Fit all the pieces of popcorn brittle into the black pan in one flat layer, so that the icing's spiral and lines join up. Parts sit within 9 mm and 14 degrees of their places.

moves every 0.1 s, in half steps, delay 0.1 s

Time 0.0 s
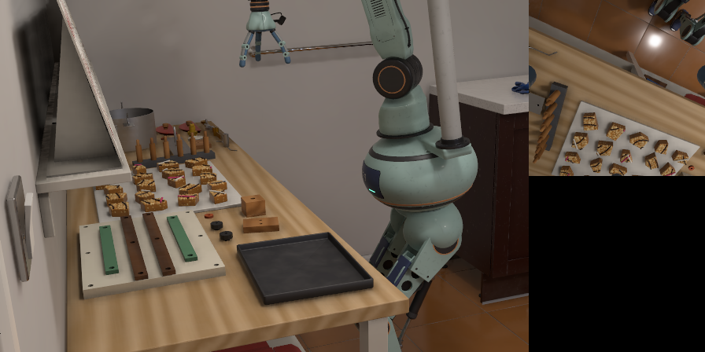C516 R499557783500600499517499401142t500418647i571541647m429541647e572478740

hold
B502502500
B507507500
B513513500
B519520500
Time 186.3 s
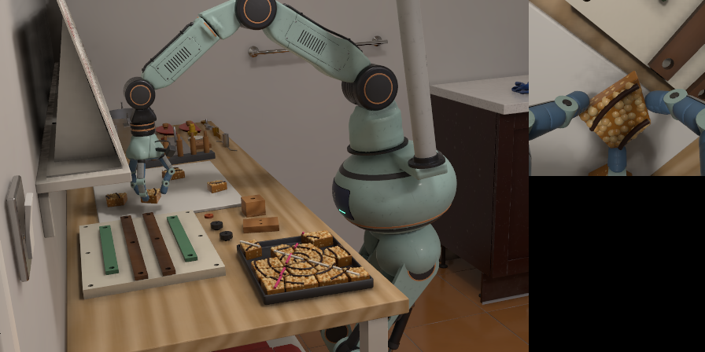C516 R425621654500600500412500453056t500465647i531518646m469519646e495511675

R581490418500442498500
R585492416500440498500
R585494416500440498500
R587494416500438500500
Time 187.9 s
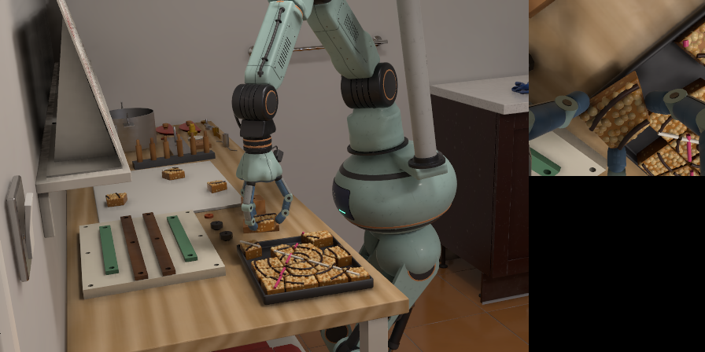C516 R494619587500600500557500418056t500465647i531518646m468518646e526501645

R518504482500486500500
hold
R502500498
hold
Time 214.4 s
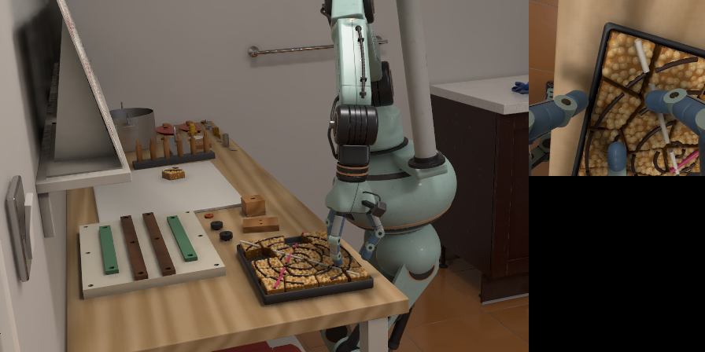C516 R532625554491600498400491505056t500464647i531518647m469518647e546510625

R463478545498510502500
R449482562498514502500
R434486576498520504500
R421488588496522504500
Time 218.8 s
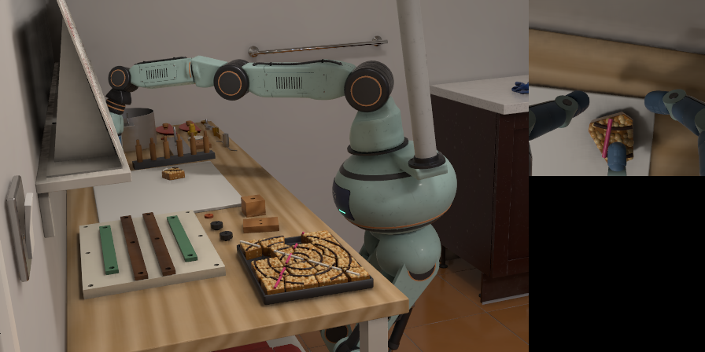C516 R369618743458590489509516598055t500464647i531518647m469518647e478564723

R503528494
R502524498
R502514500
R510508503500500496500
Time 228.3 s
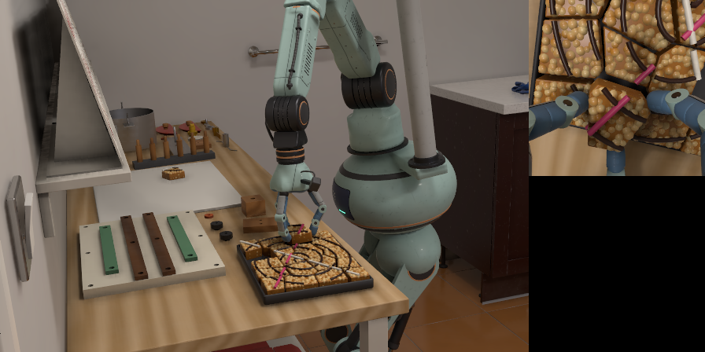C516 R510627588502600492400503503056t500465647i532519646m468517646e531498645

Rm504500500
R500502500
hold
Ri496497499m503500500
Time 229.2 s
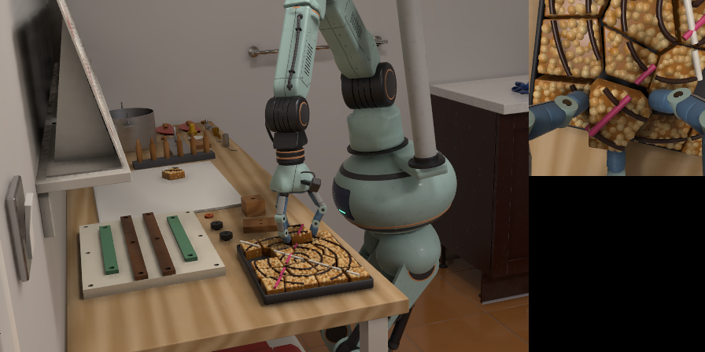C516 R510627588502600492400503503061t500463647i534521647m467518646e530498645

Rt500497500i501500500m499501500
hold
R500498500m500501500
R500492500
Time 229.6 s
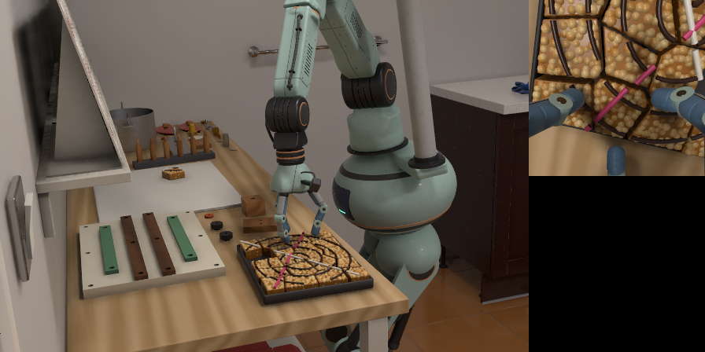C516 R510627588502600492400502503065t500459647i536521647m465520646e531498645

R498484502
R492476515500498500500
R482472534502494500500
R468474556502490502500
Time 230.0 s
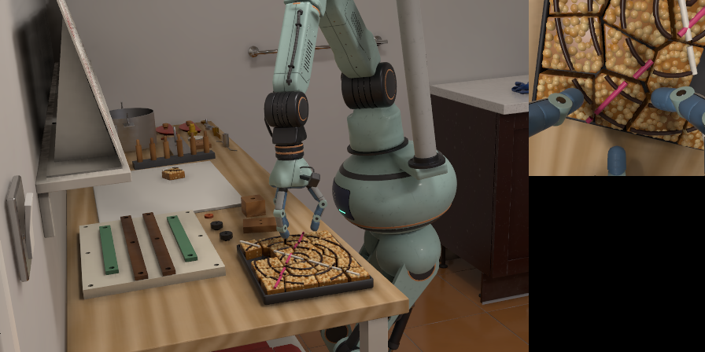C516 R509623590502600492400502501066t500459647i536521647m465520646e531495649

R457480577502488502500
R448484593502486502500
R441486603502484502500
R438490608502482502500
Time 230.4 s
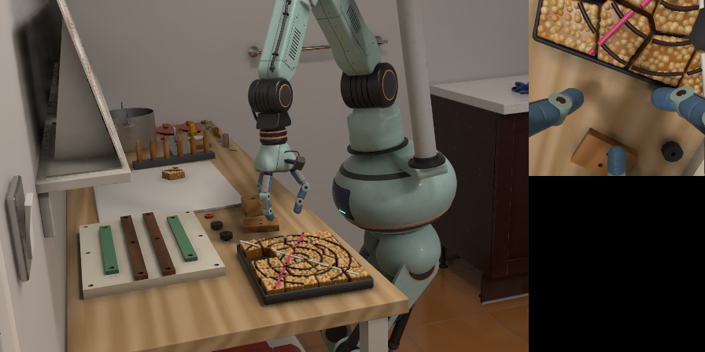C516 R499618608502600493400501491066t500459647i536521647m465520646e529490661

R438492610502482502500
R438492610504482502500
R438494610504482502500
R438496608504484502500
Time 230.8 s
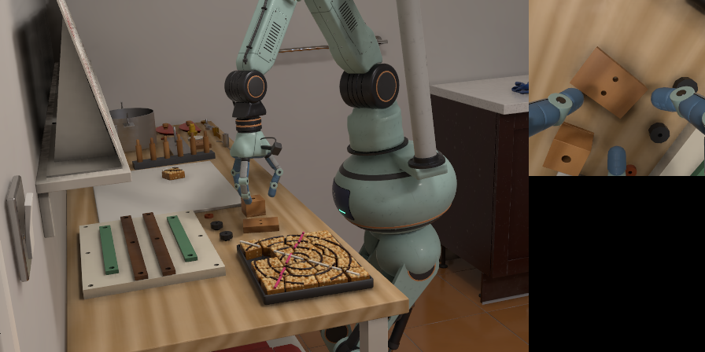C516 R485616632502600494403501477066t500459647i536521647m465520646e526487673

R438498612504482502500
R438500612504482502500
R436500610504482502500
R436500610504482504500
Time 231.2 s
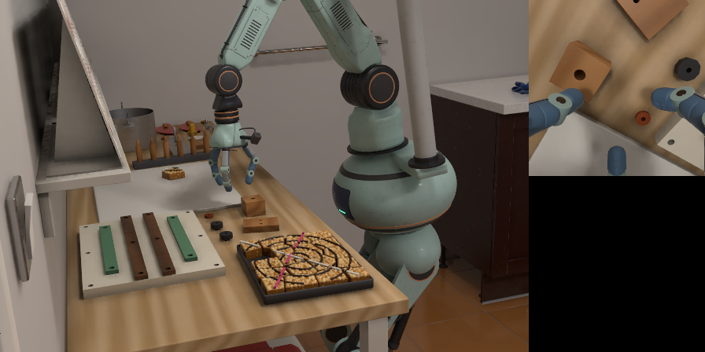C516 R472616656502600495406500465066t500459647i536521647m465520646e522488681

R438500612504482504500
R438502610504484502500
R438504610504484502500
R436504610502482502500
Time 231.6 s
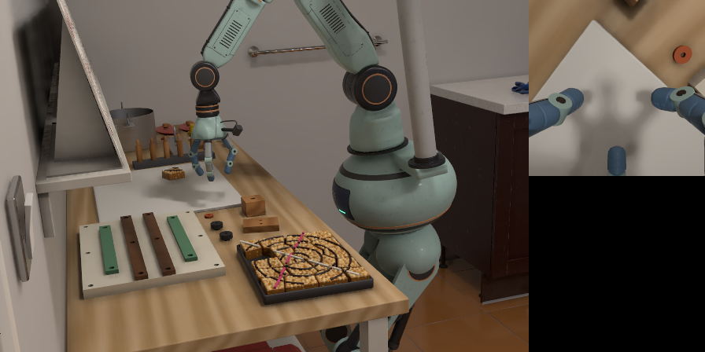C516 R458616681501600497412500452066t500459647i536521647m465520646e515491690

R438504610502482502500
R438506610504482502500
R438508608504482502500
R438508608504484502500
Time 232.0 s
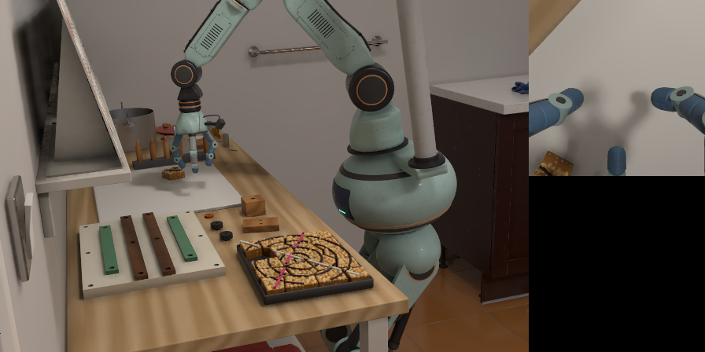C516 R444617705501600498420500441066t500459647i536521647m465520646e506497699

R438510610504484502500
R443512599504484502500
R452512586502486502500
R461510567502490502500
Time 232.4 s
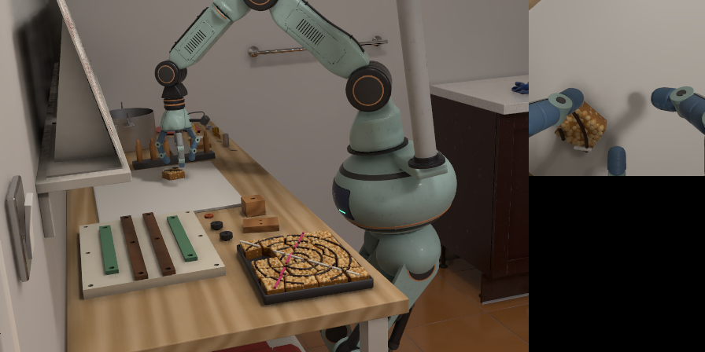C516 R432619727501600499428500431066t500459647i536521647m465520646e498507709

R470510552502492502500
R480508535502494502500
R487506524502496502500
R493504511
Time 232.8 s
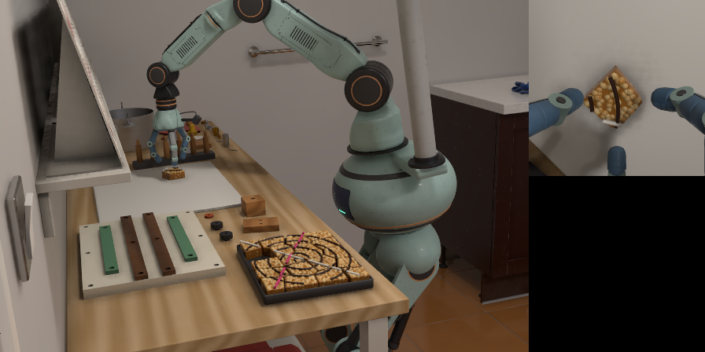C516 R426621737500600500432500427066t500459647i536521647m465520646e495512714

R498502502
hold
hold
R502516496t500498500i501500500m498501500
R501530494498500500500
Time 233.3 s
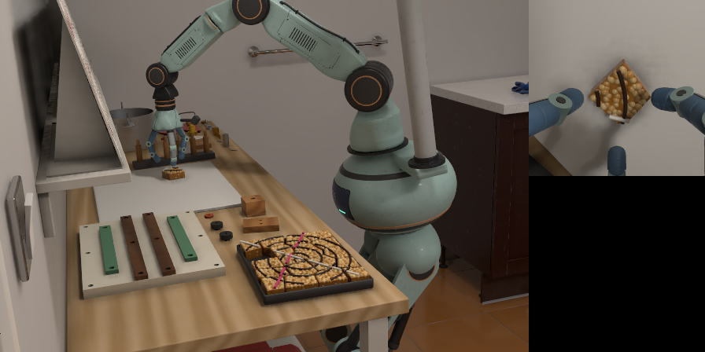C516 R425621738500600500432500427066t500459647i536521647m465520646e494513714

R502536496
R500534500
R500524500
R500512500
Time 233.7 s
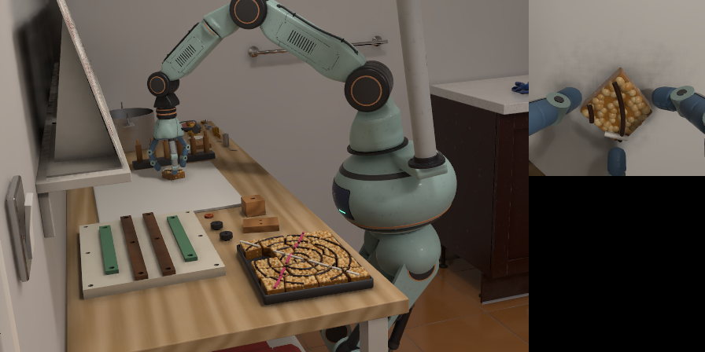C516 R426629738500600499432500427069t500458647i537521647m463521646e492516715

hold
R500502500
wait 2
Rt500505500i496498500m504498500
hold
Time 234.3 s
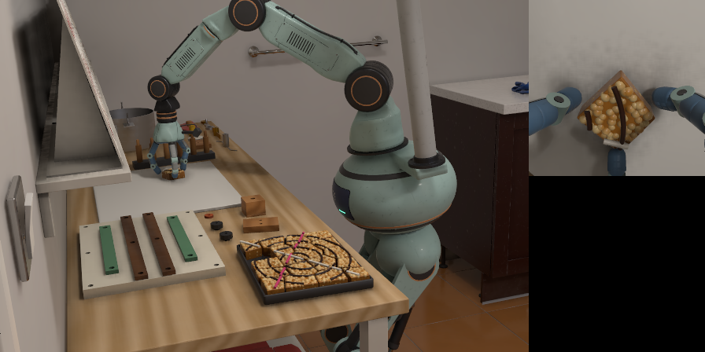C516 R426630737500600500432500427067t500458647i536521647m464521646e492516715

Rt500505500i495498500
Rt500505500i495498500m504498500
Rt500501500i499500500m501499500
Rt500503499i496497499m504498499
hold
Rt500504499i495497499m504497499
R500498500
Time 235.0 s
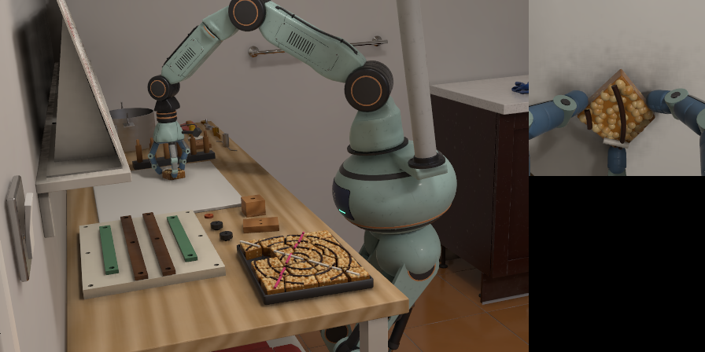C516 R426630737500600500432500427058t500464646i532518647m467519646e492516715

R500494500i496498499
R500486500
R500474500
R502466496
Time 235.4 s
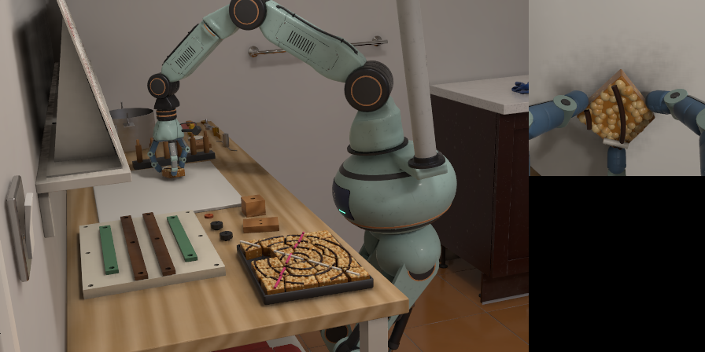C516 R426627737500600500432500427057t500464646i531518647m467519646e493515714

R511468475500508500500
R520478447500516500500
R528486424500522498500
R534488410500528498500
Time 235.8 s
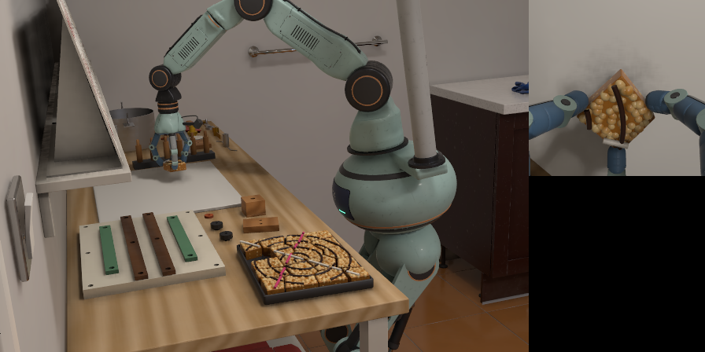C516 R430621727500600500424500435057t500464646i531518647m467519646e497508708

R540490397500532500500
R545492386500534500500
R547492382498536500500
R547494382498536498500
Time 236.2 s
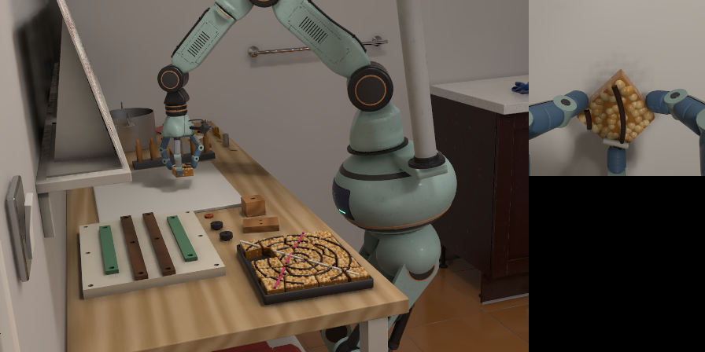C516 R439620703500600500410500457057t500464646i531518647m467519646e504499697

R547496382498536498500
R547496380498538500500
R545496380498536500500
R547496380498536498500
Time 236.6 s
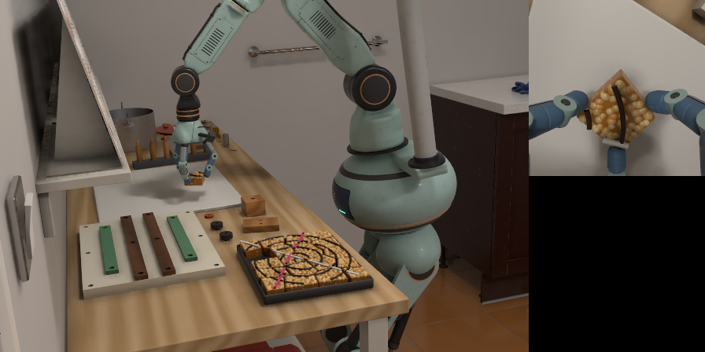C516 R450619676500600500401500483057t500464646i531518647m467519646e510495686

R547496380498538498500
R547498380498538498500
R545498382498536500500
R547498380498536500500
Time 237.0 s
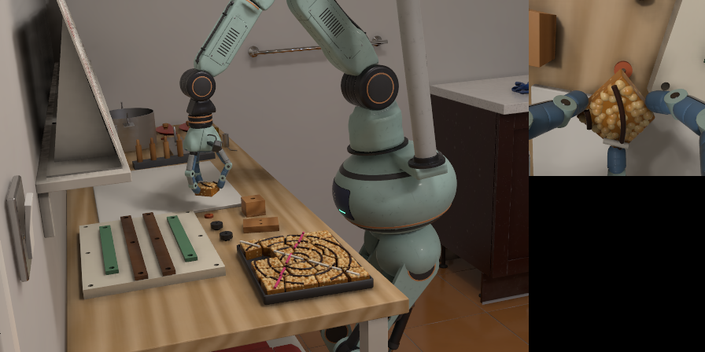C516 R460618650500600501401500512057t500464646i531518647m467519646e515493675

R547500380498536498500
R546500378498536498500
R547500380498536500500
R547500380498538500500
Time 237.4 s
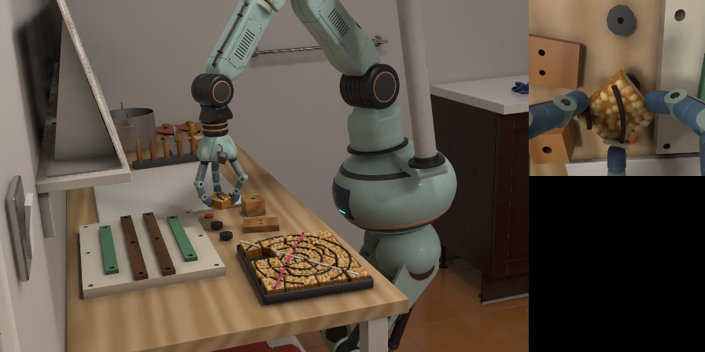C516 R471618624500600501408500538057t500464646i531518647m467519646e518495663

R547502380498538498500
R547502380498536498500
R547502382498536500500
R545504382498536500500m505498499
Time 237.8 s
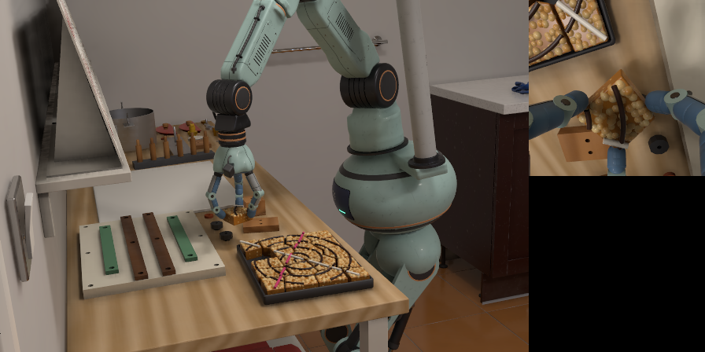C516 R481618597500600501422500563057t500464646i531518647m467519646e521500650

R542504393498534500500
R537504405498530500500
R528504426498522498500
R522504443498518498500
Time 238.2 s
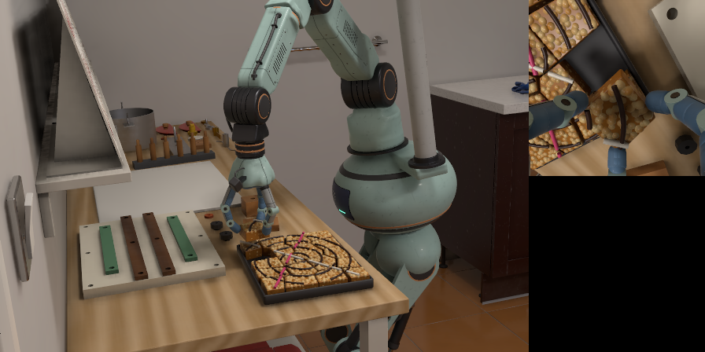C516 R490619576500600501438500579057t500464646i531518647m468519646e524507638

R514504462498512500500
R509504477498506500500
R505502489498504500500
hold
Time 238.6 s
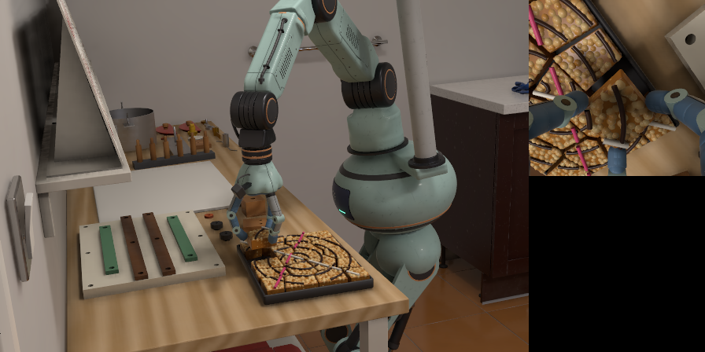C516 R492620570500600500444500583057t500464646i531518647m468519646e525510635

R500500500
hold
R500502500500500498500
R496512500503500490500
R490524503506500481500
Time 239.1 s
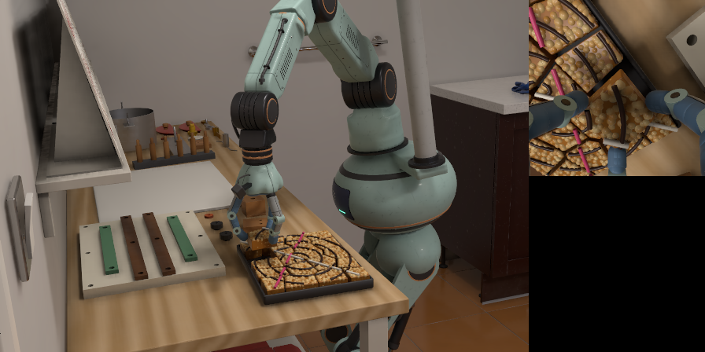C516 R492620570502600500444501583057t500464646i531518647m468519646e524512634

R492526503506500485500
R498522500
R500516500
R500510500
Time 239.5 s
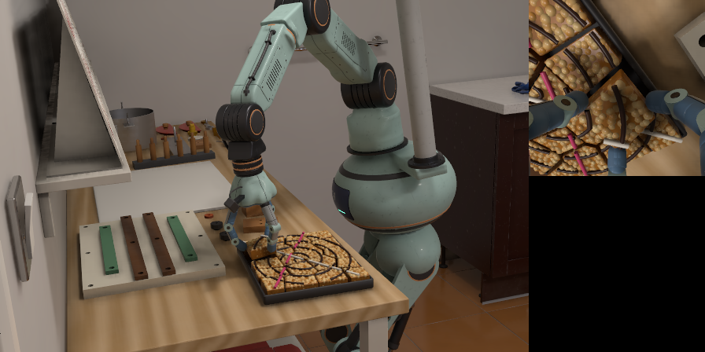C516 R491625571510599503444503583057t500464646i531518647m468519646e521517632

R500508500
R500508500
hold
hold
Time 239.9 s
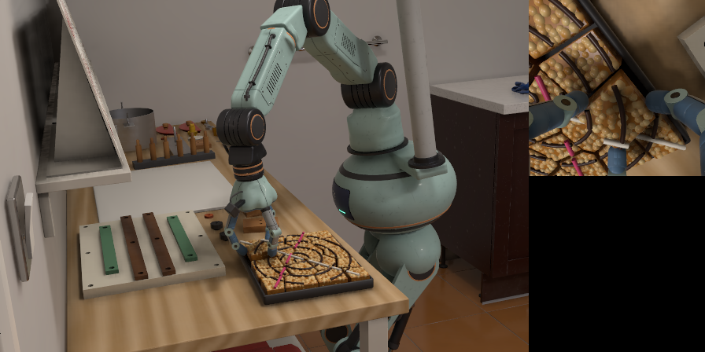C516 R491627571510599503444503583057t500464646i531518647m468519646e521517632

hold
Rt500501500i498499500m502499500
Rt500499500i499500500m501500500
Rt500498500i502501500m498501500
Rt500496500i504502500m496502500
hold
Rt500497500m499501500
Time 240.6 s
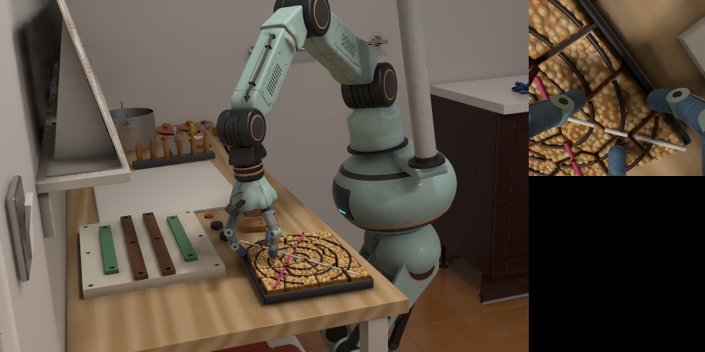C516 R491627571510599503444503583064t500460647i534520647m465521646e521517632

Ri502501500m499500500
hold
R500496500t500499500
R500488500
R502474498498500502500
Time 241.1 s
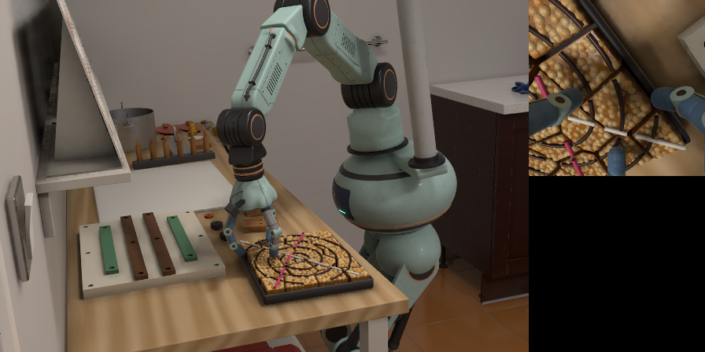C516 R491626571510599503444503583067t500458646i536521647m464521646e521517632

R505462491494500503500
R512446484491500505500
R519432476487500510500
R526420465483502512500
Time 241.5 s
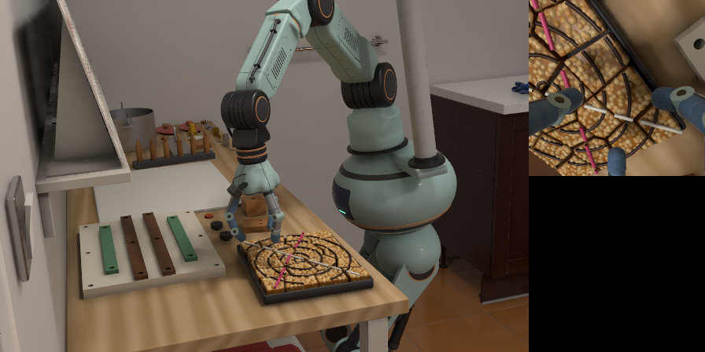C516 R493614567505600496444506582067t500458646i536521647m464521646e525509636

R529410458480502514500
R531410456476502517500
R531418458476502515500
R528434463479500512500
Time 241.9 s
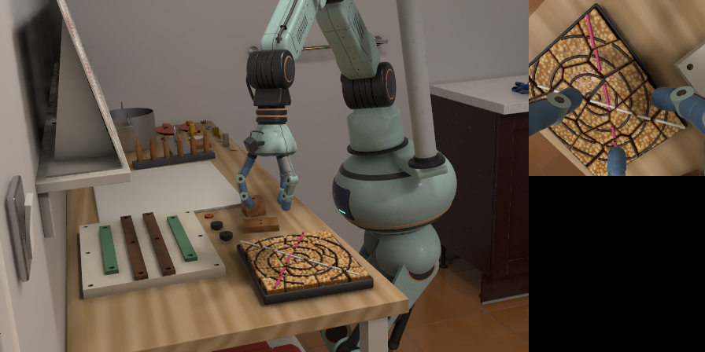C516 R500595557493598479444514582067t500458646i536521647m464521646e534498643

R522450467483500510500
R519468474487500508500
R514482480491500507500
R509494489493500505500
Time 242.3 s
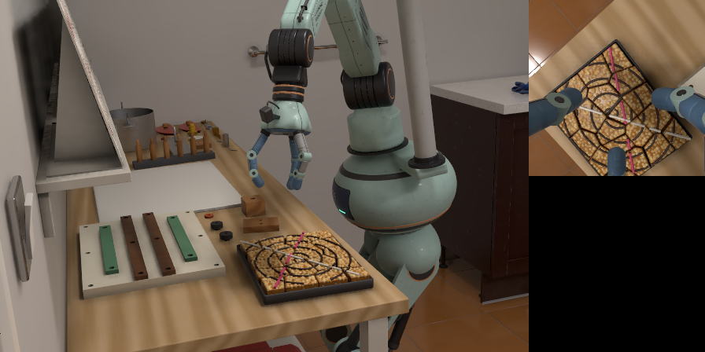C516 R504587551487594469443518580067t500458646i536521647m464521646e539494645

hold
hold
hold
R500494498t500488500i510506500m490506500
R500488500t500476500i521512500m479512500
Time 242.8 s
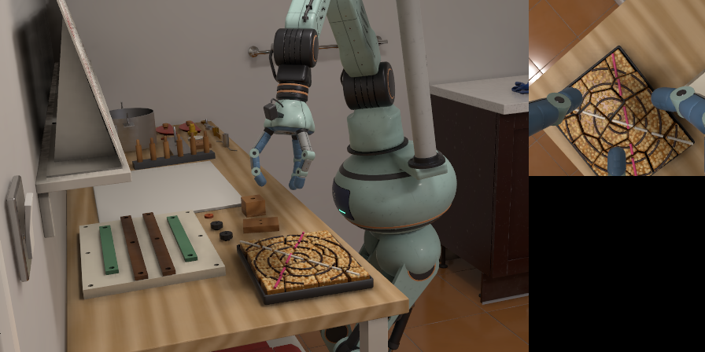C516 R504587551486594468443519580068t500458646i536521647m464521646e539494646

R500484500t500466500i530517500m470517500
R500484500t500473501i527515500m473516500
R500486500t500485500i517510499m483510499
R500486500t500493500
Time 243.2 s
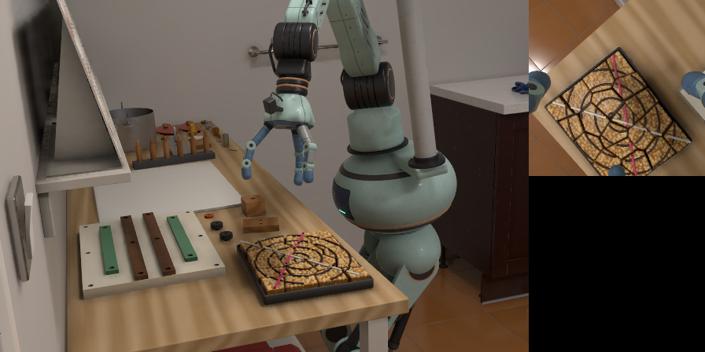C516 R504584551486593467443519580140t500423648i568539647m432539647e539493647

R500488500t500495499
R500492500t500497499
R500496500t500500499
Rt500501500
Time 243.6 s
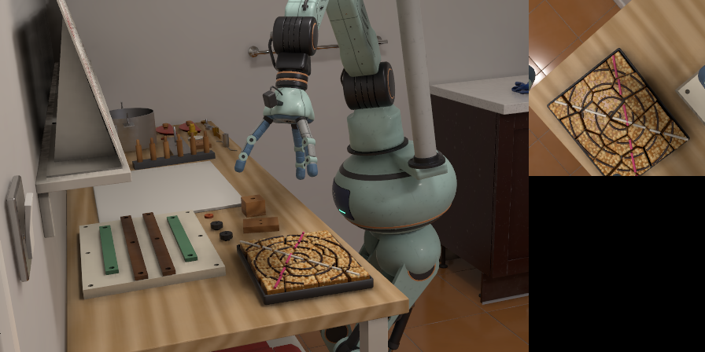C516 R504582551486594468443519580142t500417647i571541647m429541646e540493648

hold
hold
hold
hold
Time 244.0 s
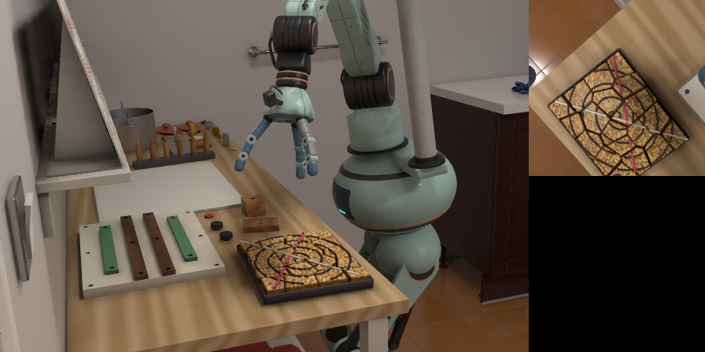C516 R504581551486594468443519580142t500418647i571541647m429541646e540492648

hold
hold
hold
hold
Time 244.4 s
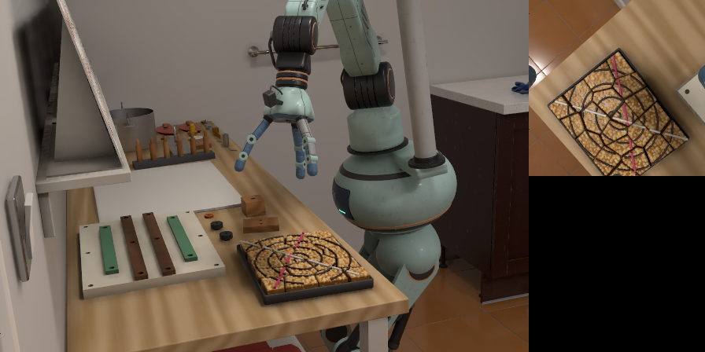C516 R504581551486594468443519580142t500418647i571541647m429541646e540492648

done
